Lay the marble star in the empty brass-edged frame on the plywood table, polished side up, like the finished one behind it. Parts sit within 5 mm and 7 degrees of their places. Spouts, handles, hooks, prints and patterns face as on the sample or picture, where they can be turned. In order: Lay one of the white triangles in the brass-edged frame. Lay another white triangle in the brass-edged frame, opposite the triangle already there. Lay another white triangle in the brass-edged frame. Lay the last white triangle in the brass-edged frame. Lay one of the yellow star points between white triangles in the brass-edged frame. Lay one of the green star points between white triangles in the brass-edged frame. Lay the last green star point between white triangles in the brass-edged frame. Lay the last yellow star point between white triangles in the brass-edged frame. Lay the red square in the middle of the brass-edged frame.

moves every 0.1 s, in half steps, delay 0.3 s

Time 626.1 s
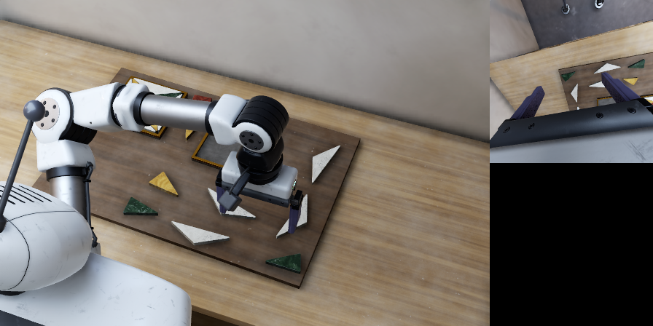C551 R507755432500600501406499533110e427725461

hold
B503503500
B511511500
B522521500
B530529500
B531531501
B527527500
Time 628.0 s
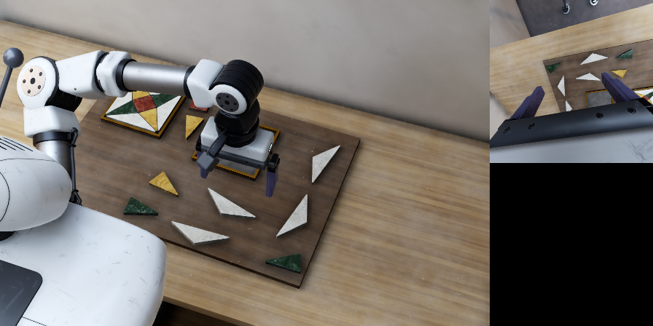C551 R499755451500600501406499533110e418725480

R555580541500510500460
R559588545500512498460
R561594547500512498460
R561598547500512498460
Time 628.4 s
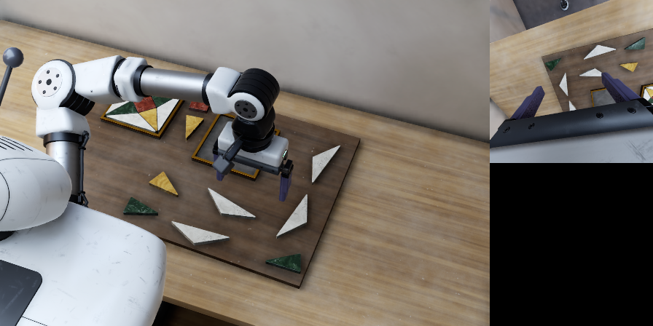C551 R506766457499600500408499539110e423730483

R563604549500512500471
R561608547500512500500
R553602541500510498500
R541588531502508498500
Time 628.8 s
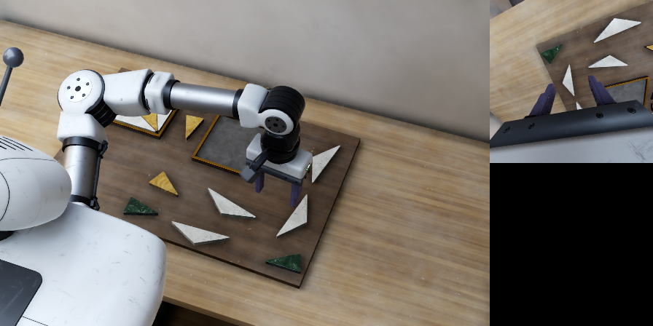C551 R519786467500600500411500546056e431741487

R527566521502506498500
R516544512
R508524506
R504512502
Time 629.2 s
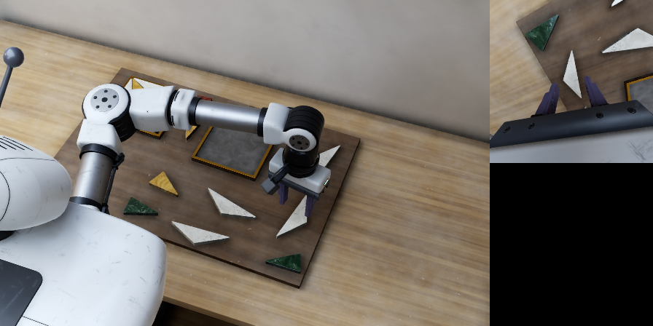C551 R529805474500600500415500552048e439752489

R500506500
hold
hold
hold
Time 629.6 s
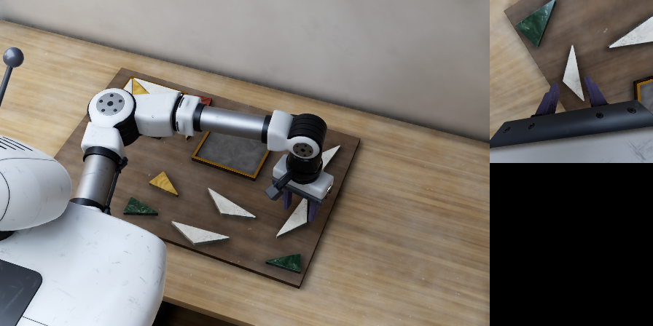C551 R530810475500600500415500553048e441755490

hold
R500510500
R500520500502502500500
R500526498
R500524498502500500481
R500516500
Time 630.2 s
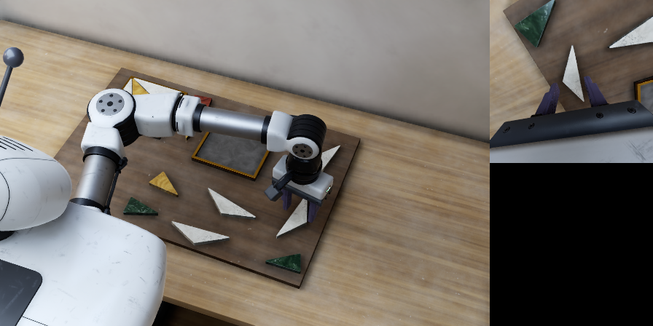C551 R530811475500600500415500553048e441756490

R500508500
hold
R500502500
hold
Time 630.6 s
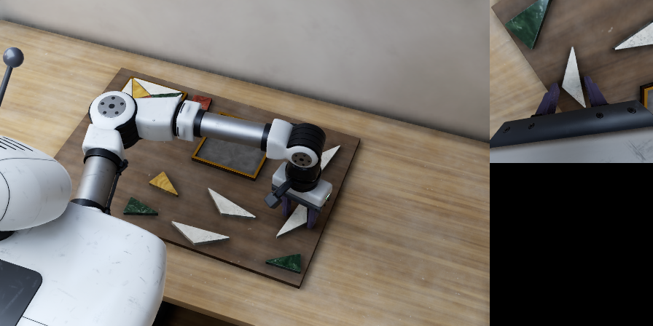C551 R530815475500600502415499553048e441758490

hold
R500502500500500502490
hold
hold
R500490500
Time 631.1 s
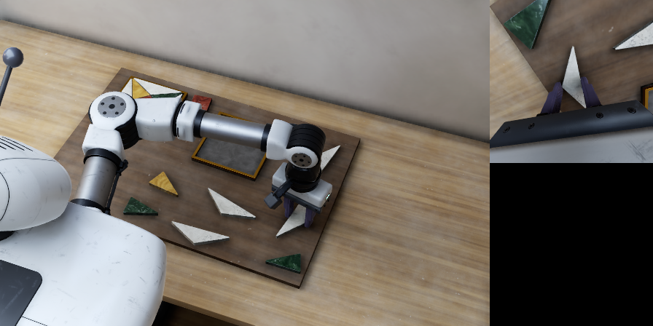C551 R530816475500600502415499553036e441758490

R498476502500498500500
R490464510500488500500
R481460522500474500500
R467468537500454498500
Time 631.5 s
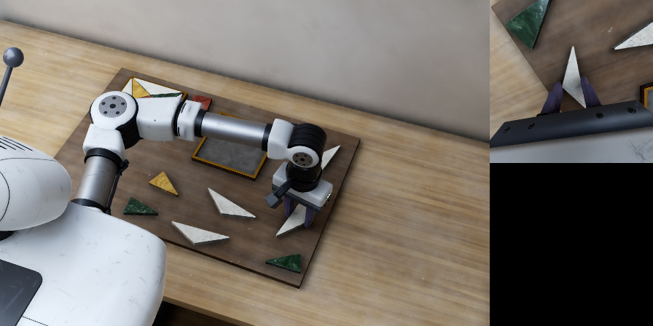C551 R530814475499600502415499553036e441757490

R453480549500438500500
R445490557498428500500
R441494563500422500500
R440498565500420500500
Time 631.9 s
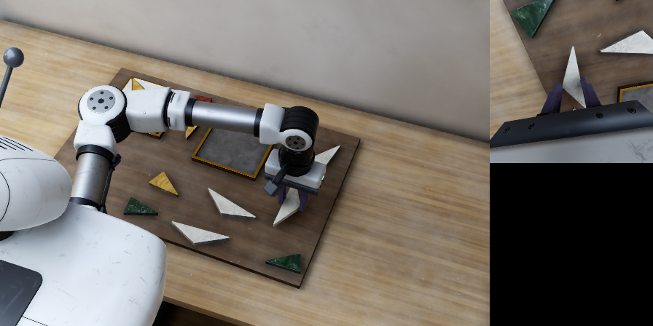C551 R525808481500600502405499532036e437753490

R439500563500420500500
R439500563500420500500
R440500565500420500500
R440498565500418500500
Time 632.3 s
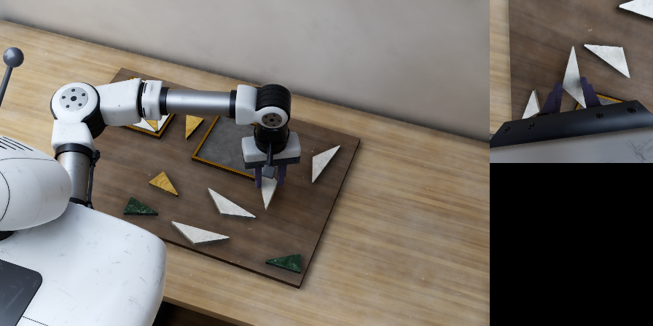C551 R513807493500600501402500478036e425751489

R441500563502420500500
R447504555502432500500
R459510543500446500500
R473512529500464500500
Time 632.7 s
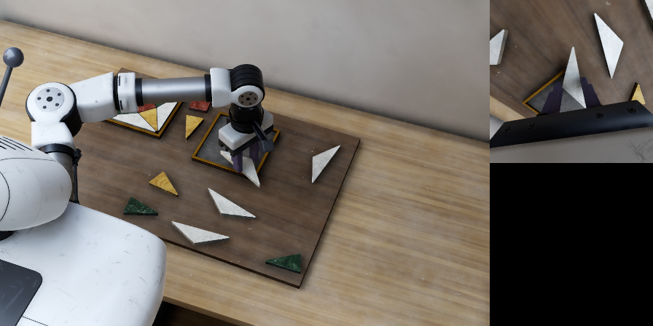C551 R501807507500600501430500428036e414750488

R484510516500478500500
R494504508
hold
R500500500500500500500
